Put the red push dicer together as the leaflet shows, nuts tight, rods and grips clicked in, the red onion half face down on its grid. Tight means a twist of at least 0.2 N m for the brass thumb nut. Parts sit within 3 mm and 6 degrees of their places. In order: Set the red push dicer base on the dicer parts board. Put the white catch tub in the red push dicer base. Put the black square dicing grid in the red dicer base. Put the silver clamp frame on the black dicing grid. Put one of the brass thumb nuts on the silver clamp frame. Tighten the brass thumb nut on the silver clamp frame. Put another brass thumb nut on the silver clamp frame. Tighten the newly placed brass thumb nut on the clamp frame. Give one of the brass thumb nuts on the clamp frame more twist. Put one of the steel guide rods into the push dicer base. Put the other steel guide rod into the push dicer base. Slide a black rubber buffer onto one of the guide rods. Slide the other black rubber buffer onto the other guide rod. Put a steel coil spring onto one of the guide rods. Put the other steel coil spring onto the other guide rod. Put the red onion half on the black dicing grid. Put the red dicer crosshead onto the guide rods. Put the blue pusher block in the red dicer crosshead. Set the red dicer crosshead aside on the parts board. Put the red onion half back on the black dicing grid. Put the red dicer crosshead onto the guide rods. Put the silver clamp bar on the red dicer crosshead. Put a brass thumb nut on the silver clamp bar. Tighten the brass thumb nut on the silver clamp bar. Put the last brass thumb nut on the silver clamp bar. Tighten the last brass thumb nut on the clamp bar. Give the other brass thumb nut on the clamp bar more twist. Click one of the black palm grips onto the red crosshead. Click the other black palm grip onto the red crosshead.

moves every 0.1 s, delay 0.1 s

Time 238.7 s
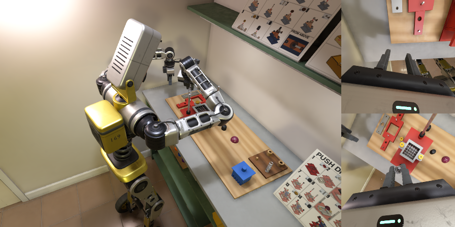C541 R530673502516590540593500462018e556653424 L502703566500600500513500401042e430651559

R500542500
R500543499
R500540499
R500533499
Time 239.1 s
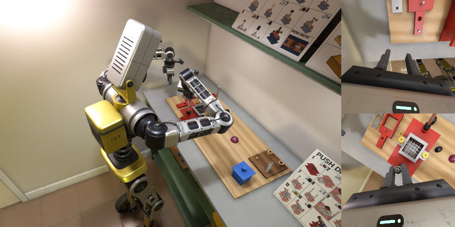C541 R530691502516590540593500462018e556662421 L502703566500600499513499401042e430651559

R500524499
R500516499
R500510499
R500505499
